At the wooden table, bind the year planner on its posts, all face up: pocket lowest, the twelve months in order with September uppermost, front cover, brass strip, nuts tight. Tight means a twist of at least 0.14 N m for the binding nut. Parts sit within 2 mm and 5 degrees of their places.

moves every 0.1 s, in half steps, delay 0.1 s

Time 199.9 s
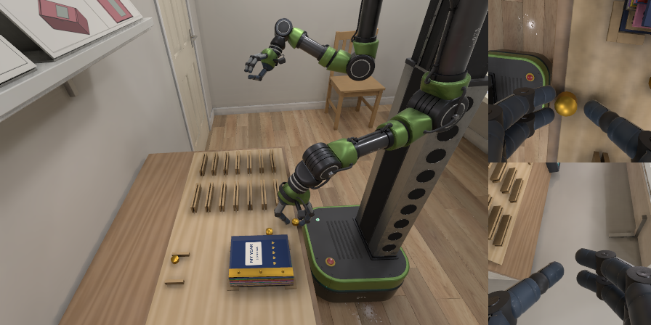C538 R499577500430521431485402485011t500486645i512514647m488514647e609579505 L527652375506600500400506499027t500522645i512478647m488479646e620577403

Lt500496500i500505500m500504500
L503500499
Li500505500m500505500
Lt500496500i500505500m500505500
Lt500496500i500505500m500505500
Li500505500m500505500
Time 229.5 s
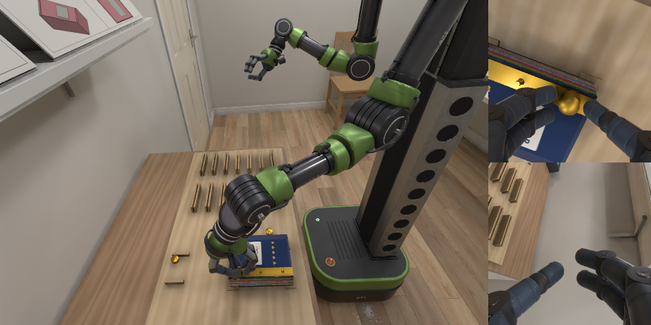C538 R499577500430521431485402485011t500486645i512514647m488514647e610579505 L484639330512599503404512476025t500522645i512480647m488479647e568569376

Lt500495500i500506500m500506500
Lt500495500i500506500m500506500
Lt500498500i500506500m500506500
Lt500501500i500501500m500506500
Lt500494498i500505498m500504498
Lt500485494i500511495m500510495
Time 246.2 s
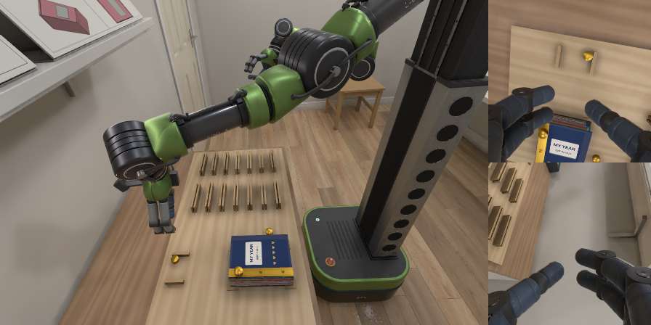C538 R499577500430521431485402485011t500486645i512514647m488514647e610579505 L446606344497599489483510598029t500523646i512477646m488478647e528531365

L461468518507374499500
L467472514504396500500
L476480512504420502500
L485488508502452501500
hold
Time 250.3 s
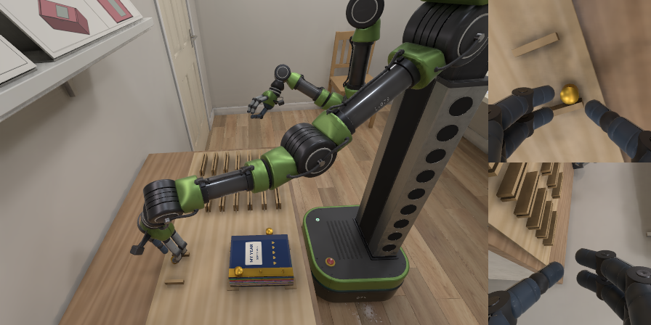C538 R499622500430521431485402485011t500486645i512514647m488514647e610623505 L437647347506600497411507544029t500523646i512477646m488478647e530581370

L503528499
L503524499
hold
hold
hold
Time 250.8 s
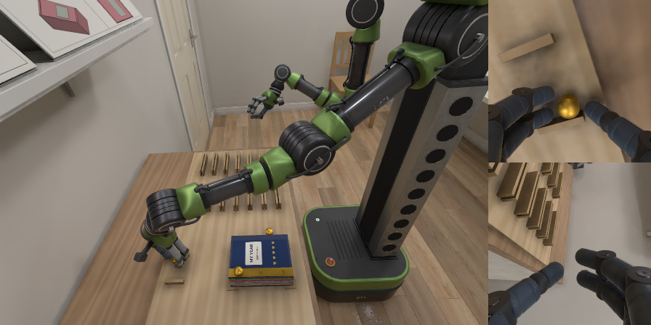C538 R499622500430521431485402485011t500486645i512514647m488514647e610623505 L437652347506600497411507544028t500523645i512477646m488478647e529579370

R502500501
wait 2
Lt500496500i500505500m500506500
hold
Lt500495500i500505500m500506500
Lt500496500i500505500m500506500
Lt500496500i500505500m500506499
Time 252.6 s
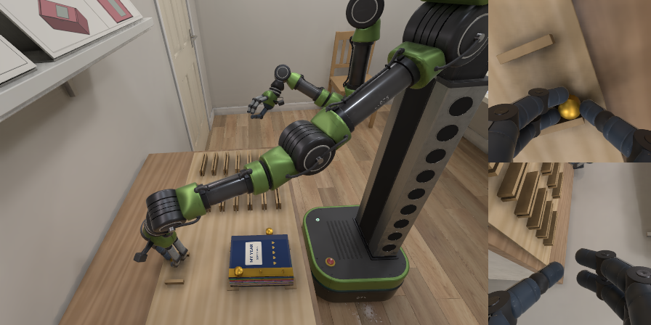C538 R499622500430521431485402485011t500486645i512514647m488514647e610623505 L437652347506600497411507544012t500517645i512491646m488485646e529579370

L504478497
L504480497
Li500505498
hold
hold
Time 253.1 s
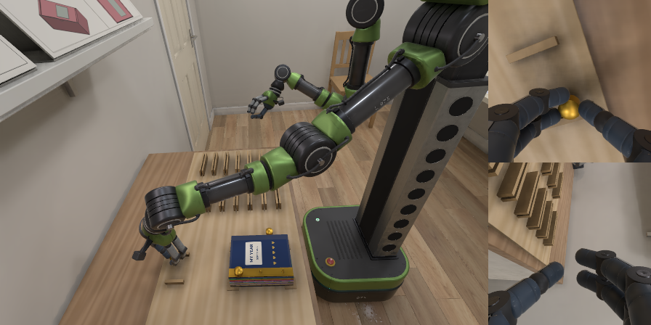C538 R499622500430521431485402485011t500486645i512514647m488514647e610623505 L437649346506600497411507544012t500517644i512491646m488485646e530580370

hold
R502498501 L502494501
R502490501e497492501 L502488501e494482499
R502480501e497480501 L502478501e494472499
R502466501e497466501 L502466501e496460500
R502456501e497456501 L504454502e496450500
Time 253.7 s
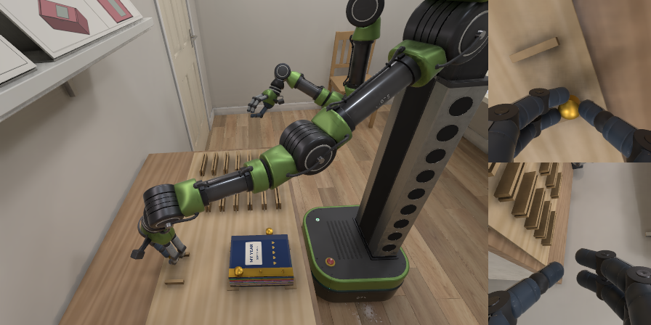C538 R498619500430521431485402485011t500486645i512514647m488514647e610621505 L437646346506600497411507544012t500517644i512491646m488485646e530577370

R504444502e497450501 L504442502e497444501
R504434502e494446503 L504432502e497444501
R502434501e494446503 L504432502e497444501
R502440501e495446502 L504438502e497442501
R502444501e497446501 L504442502e496440500
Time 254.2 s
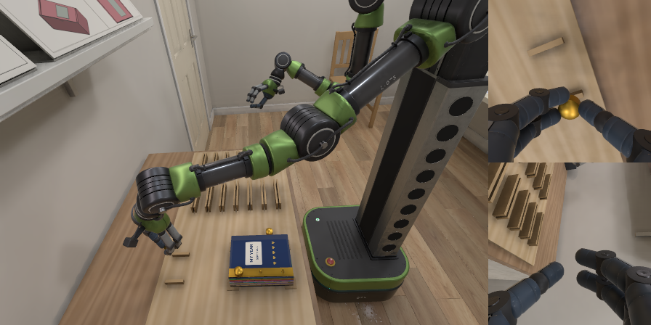C538 R499608500430521431485402485011t500486645i512514647m488514647e609612505 L437635346506600497411507544012t500517644i512491646m488485646e530569370

R502446501e497446501 L504444502e496440500
R502444501e497446501 L504442502e496440500
R502444501e497446501 L504440502e496440500
R502442501e497446501 L504440502e496440500
R504444502e497446501 L502444501e496438500
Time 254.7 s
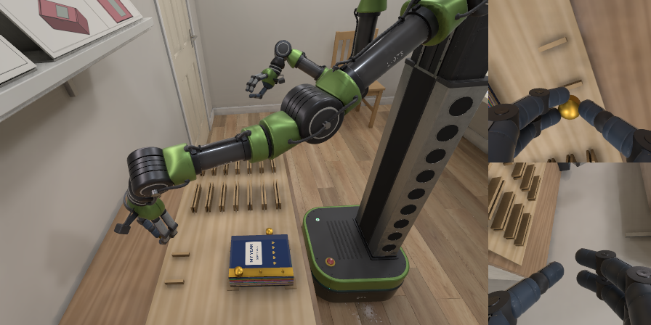C538 R498595500430521431485402485011t500486645i512514647m488514647e609598505 L437622346506600497411507544012t500517644i512491646m488485646e530555370

R504444502e497446501 L502444501e496440500
R502448501e497446501 L502446501e496440500
R502448501e497446501 L504444502e496440500
R502444501e497446501 L504442502e496440500
R504444502e497446501 L504442500e496440500
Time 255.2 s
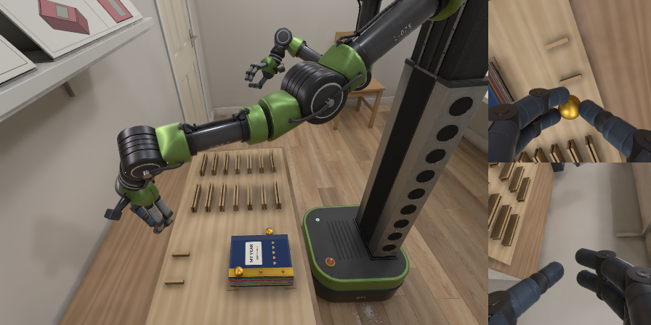C538 R498585500430521431485402485011t500486645i512514647m488514647e609589505 L437612346506600497411507544012t500517644i512491646m488485646e530546370

R504444502e497446501 L504444500e496440500
R502446501e497446501 L504444500e496440500
R502446501e497446501 L504444502e496440500
R502444501e497446501 L504442502e496440500
R502444501e497446501 L504442502e496440500
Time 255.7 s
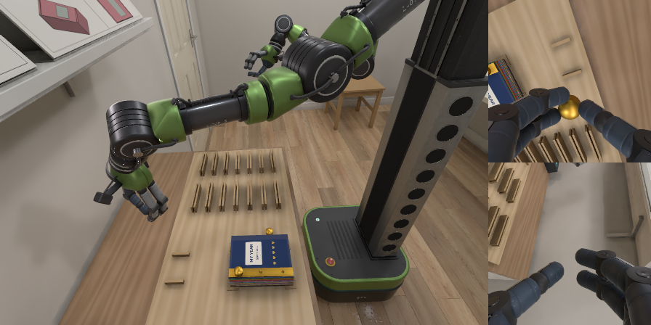C538 R499573500430521431485402485011t500486645i512514647m488514647e609577505 L437600346506600497411507544012t500517644i512491646m488485646e530534370

R502450501e500446500 L504448502e496438500
R504458502e503446499 L504458502e494436499
R504472502e503460499 L504468502e494450499
R504484502
hold
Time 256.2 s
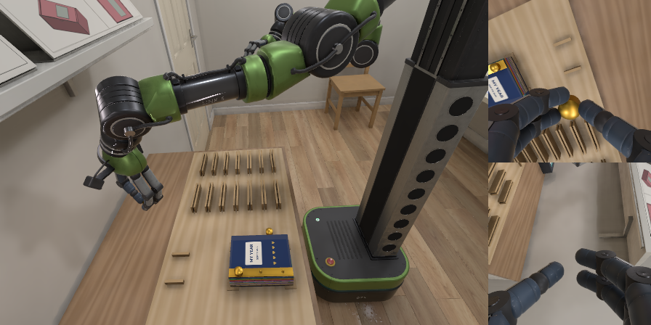C538 R499564500430521431485402485011t500486645i512514647m488514647e610566505 L437591346506600497411507544012t500517644i512491646m488485646e530523370

R502496501
hold
hold
hold
L522508498500494500500
L542524493500486500500
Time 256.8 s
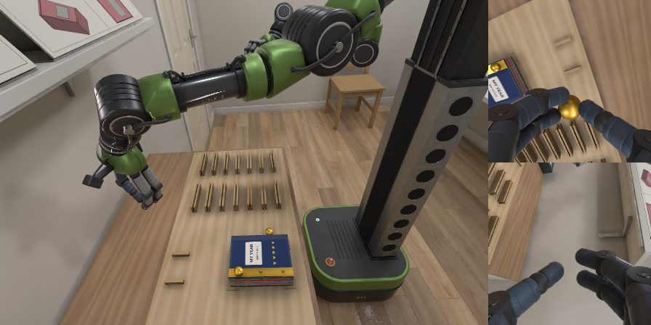C538 R499564500430521431485402485011t500486645i512514647m488514647e610565505 L437591346506600497410507544012t500517644i512491646m488485646e530523370

L575548486500474500500
L599564480500464500500
L622580474500458500500
L634588474500452500500
L641592473500450500500
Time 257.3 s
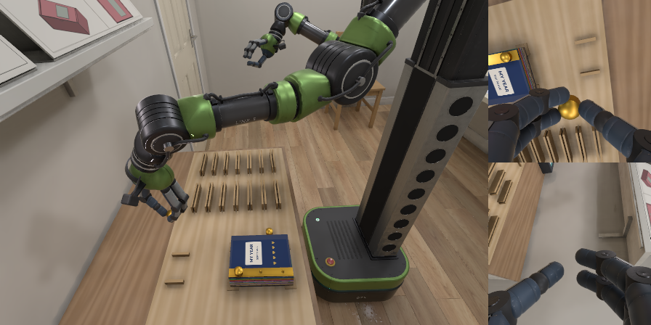C538 R499564500430521431485402485011t500486645i512514647m488514647e610565505 L454603342506600498403507523012t500517644i512491646m488485646e550545374

L642592471500450500500
L640594470498450499500
L638594471498452499500
L629588475498454499500m500507498
L613578478500460500500
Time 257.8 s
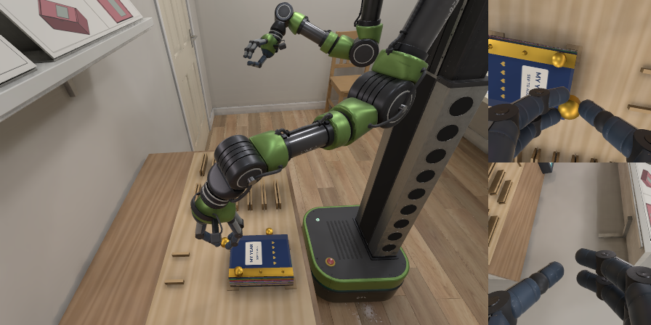C538 R499564500430521431485402485011t500486645i512514647m488514647e610565505 L483624336506600501401507487012t500517644i512491646m488485646e575559380

L580564486500472500500
L550550490500484500500
L522532496498492499500
hold
hold
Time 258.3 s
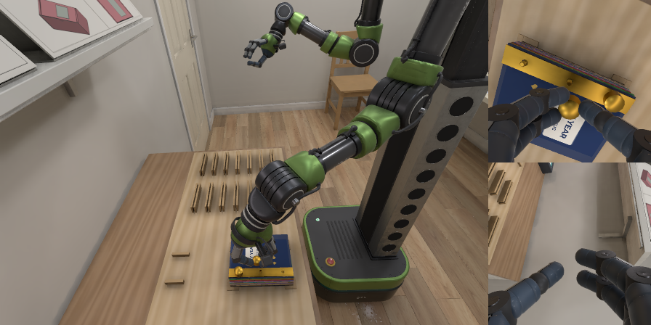C538 R499564500430521431485402485011t500486645i512514647m488514647e610565505 L497635333506600502405507471012t500517644i512491646m488485646e581561383

hold
hold
L506500494
L509502487
L511504483
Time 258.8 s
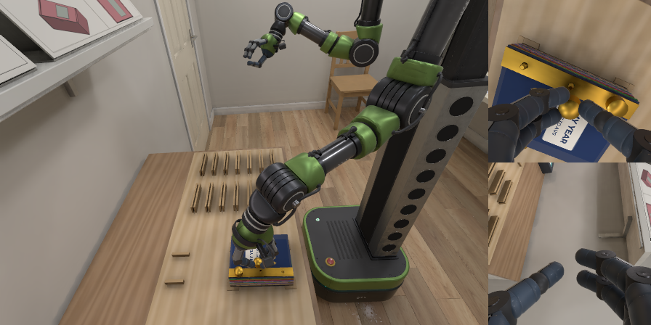C538 R499564500430521431485402485011t500486645i512514647m488514647e610565505 L497636332507600501405507470012t500517644i512491646m488485646e582561383

L511506483
L508508489
L506508494
L504508497
L501508498500504500500
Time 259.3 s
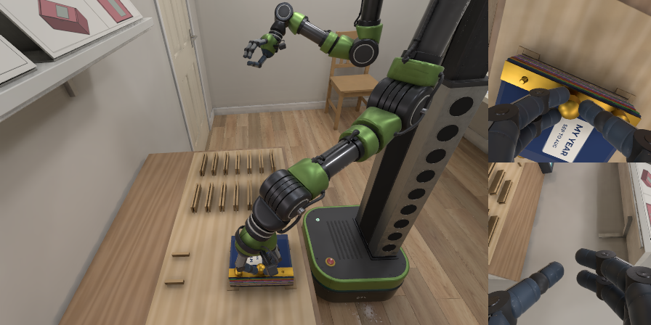C538 R499564500430521431485402485011t500486645i512514647m488514647e610565505 L499638330507600502405507470012t500517644i512491646m488485646e581561382

L500506500500522500500
L497502501500544500500
L496500503500576500500
L496498503500604500500
L498498504502622501500
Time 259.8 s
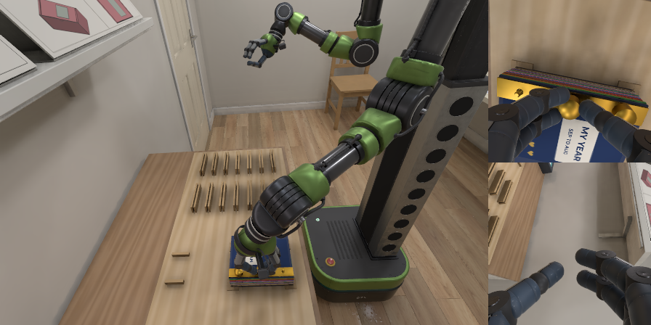C538 R499564500430521431485402485011t500486645i512514647m488514647e610565505 L498639329508600499401508508012t500517645i512491646m488486646e579560378

L498498504502628501500
L500498504502630501500
L500498504502630501500
L502498505502630501500
L503498506502630501500
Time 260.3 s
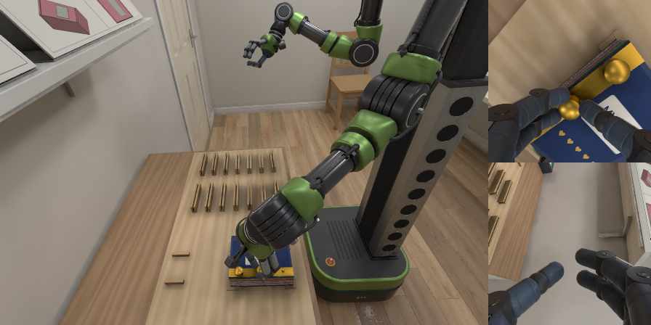C538 R499564500430521431485402485011t500486645i512514647m488514647e610565505 L498639330504600493448508585012t500517645i512491646m488486646e569554369

L504498505502630501500
L504498505503630499500
L505498503501630498500
L505496503501630498500
L505496503501630498500
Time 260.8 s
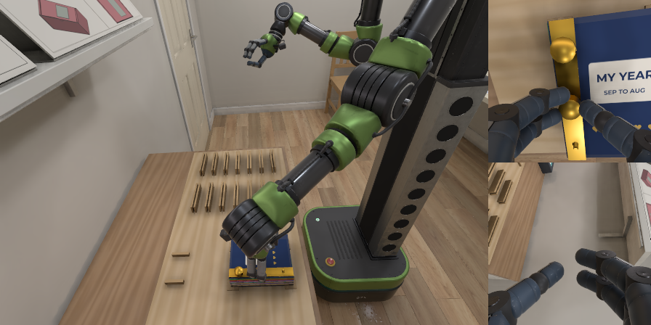C538 R499564500430521431485402485011t500486645i512514647m488514647e610565505 L498639330497600493531508595012t500517645i512492646m488486646e559547364

L506498501501630498500
L506498501501630498500
L507498499500630500500
L507498499500630500500
L506498497498630499500
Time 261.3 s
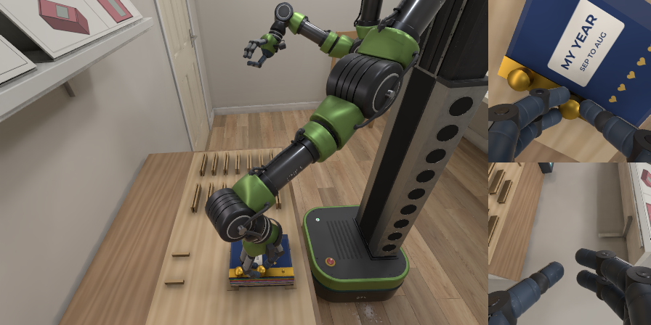C538 R499564500430521431485402485011t500486645i512514647m488514647e610565505 L498639331492600499595508530012t500517645i512491646m488486646e552542365

L506498497498630499500
L505498496498630499500
L503498495498632499500
L503498495497632501500
L500498496497630501500
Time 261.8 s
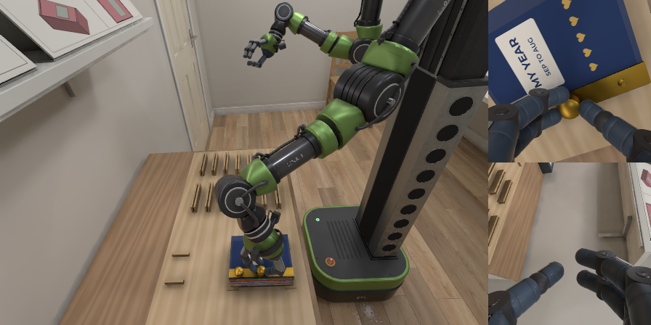C538 R499564500430521431485402485011t500486645i512514647m488514647e610565505 L499639330494600506579508440012t500517645i512491646m488486646e559550374

L500498496497630501500
L500498496497630501500
L499498497499630502500
L499498497498630504500
L499498497498628504500
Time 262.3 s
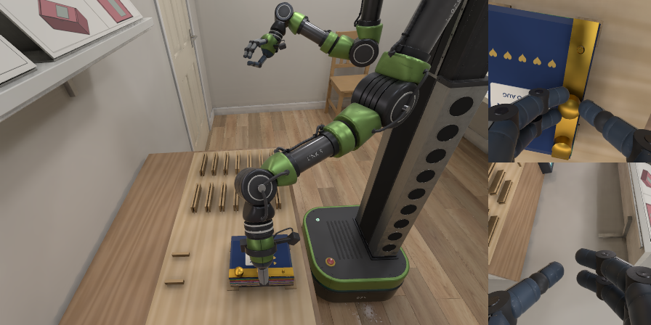C538 R499564500430521431485402485011t500486645i512514647m488514647e610565505 L499639330501600508497508400012t500517645i512491646m488486646e572558381

L498498499498614504500
L500498500496592503500
L500498500496558503500
L500498500498530504500
Lt500494499m500507497
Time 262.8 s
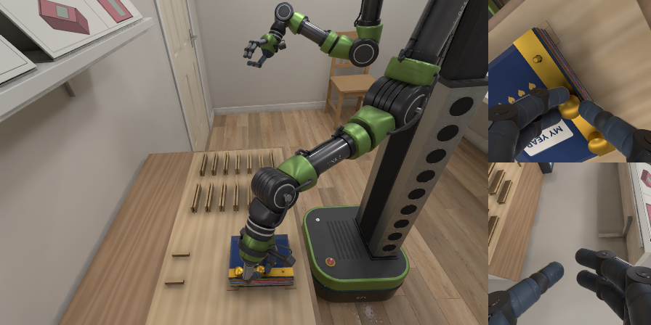C538 R499564500430521431485402485011t500486645i512514647m488514647e610565505 L499639329505600505433507426012t500517644i512491646m488486646e580561383

hold
hold
hold
L499496502502500496500t500497499i500503499m500504499
L496494503506500494500t500500499i500501500m500501500
L496490503506500494500t500502500i500498500m500499500
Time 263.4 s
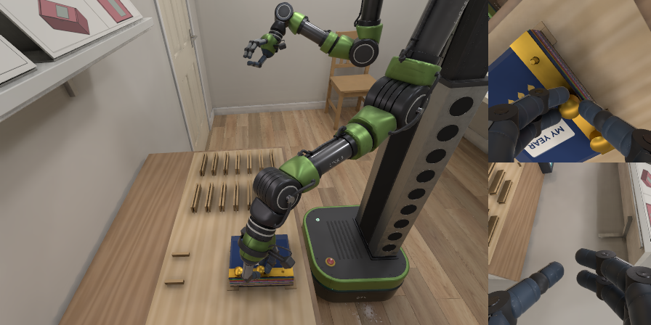C538 R499564500430521431485402485011t500486645i512514647m488514647e610565505 L499639329504600505432507427012t500517645i512491646m488485646e580561383

L497486501506494494500t500503500i500497500m500497500
L500484500505474496500t500504500i500497499m500496500
L503484499504448497500t500503500i500497500
L505488498503410499500t500501500i500492500m500497500
L506490497500380500500
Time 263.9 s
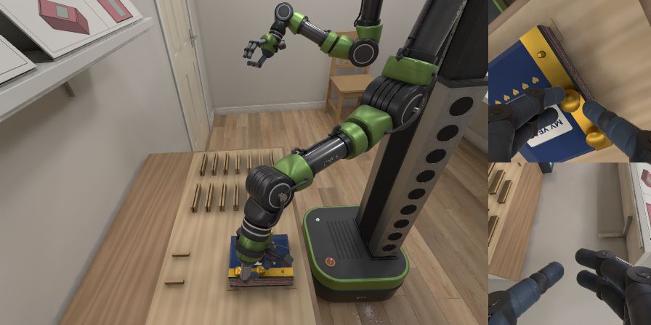C538 R499564500430521431485402485011t500486645i512514647m488514647e610565505 L498637330507599510442512420020t500521645i512487646m488482646e577560381

L506494497500360500500
L505496498498352499500
L505498498498350499500
L506498501499350497500
L506498501499350497500
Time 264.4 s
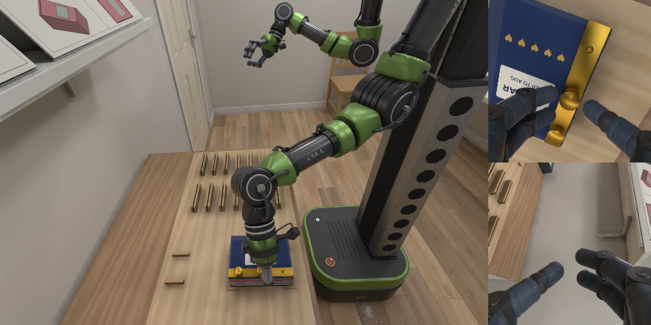C538 R499564500430521431485402485011t500486645i512514647m488514647e610565505 L499636329494599512543513411024t500521645i512480647m488480646e567556378

L507496504501350498500
L506496506501350498500
L505496507501350498500
L503496506501350498500
L503498506503350499500
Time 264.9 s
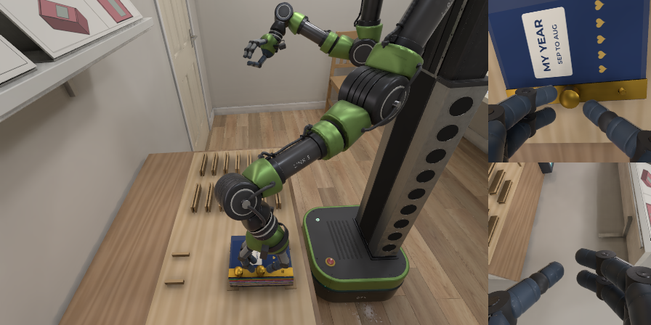C538 R499564500430521431485402485011t500486645i512514647m488514647e610565505 L499636330487599499599513498024t500521645i512480647m488480646e559550371

L502498505503350499500
L499498506503348499500
L499498506504348500500
L499498506504350502500
L498498504502350501500
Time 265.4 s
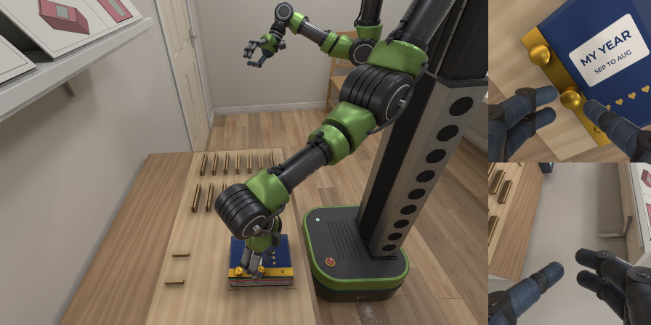C538 R499564500430521431485402485011t500486645i512514647m488514647e610565505 L498636331494599488547513587024t500521645i512480647m488480646e562550368

L496496503502350501500
L497496501502350501500
L497498501501348503500
L498500499501348503500
L498500499501350503500
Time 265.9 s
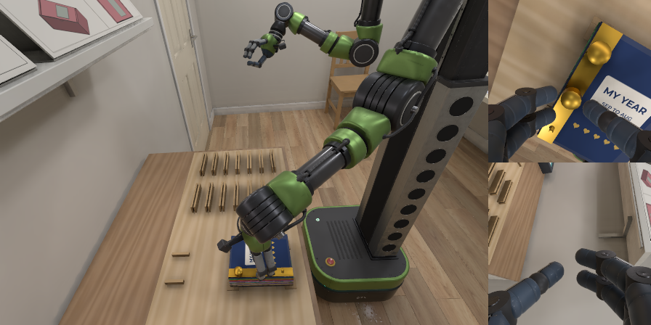C538 R499564500430521431485402485011t500486645i512514647m488514647e610565505 L498636330507599489453513587024t500521645i512480647m488480646e569554371

L499502497498350504500
L499504497498354504500
L501506498498370504500
L502506496498392504500
L501506498496432503500
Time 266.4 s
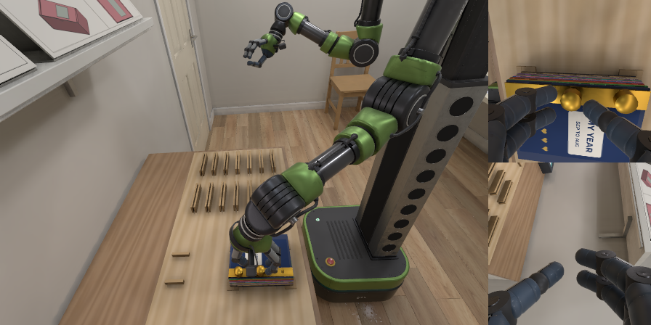C538 R499564500430521431485402485011t500486645i512514647m488514647e610565505 L498637330513599502401513493024t500521645i512480647m488480646e577560379

L502508501497466501500
L502506501
hold
hold
hold
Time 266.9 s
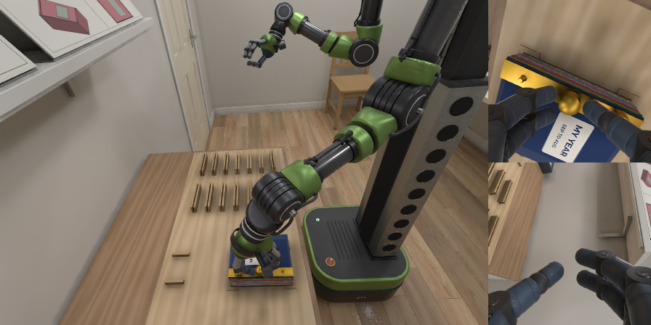C538 R499564500430521431485402485011t500486645i512514647m488514647e610565505 L498639330512599503405512471024t500521645i512480647m488480646e578560380

Lt500497500i500504500m500504500
Lt500496500i500505500m500505500
Lt500496500i500505500
Lt500496500i500505500m500505500
Lt500501500i500505500m500505500
Lt500501500i500505500m500505500
